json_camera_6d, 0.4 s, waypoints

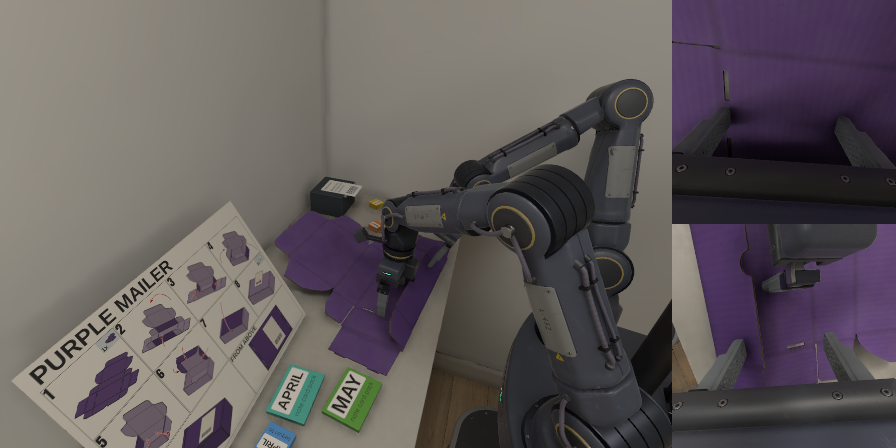R 201 67 936, -45 74 50, -79 -59 15, 81. L 130 164 874, -3 83 55, 48 -48 74, 110. Base. Camera 628, 0 -84 -54
{"right": {"position": [0.201, 0.067, 0.936], "rotation": [-0.407, 0.322, -0.855, -0.792, -0.590, 0.155], "gripper": 0.081}, "left": {"position": [0.130, 0.164, 0.874], "rotation": [-0.879, -0.283, 0.384, 0.477, -0.477, 0.739], "gripper": 0.110}, "base": [0.000, 0.000, 0.000]}

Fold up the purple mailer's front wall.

{"right": {"position": [0.241, 0.068, 0.911], "rotation": [-0.405, 0.323, -0.855, -0.787, -0.600, 0.147], "gripper": 0.080}, "left": {"position": [0.132, 0.176, 0.878], "rotation": [-0.878, -0.273, 0.392, 0.478, -0.476, 0.738], "gripper": 0.110}, "base": [0.000, 0.000, 0.000]}
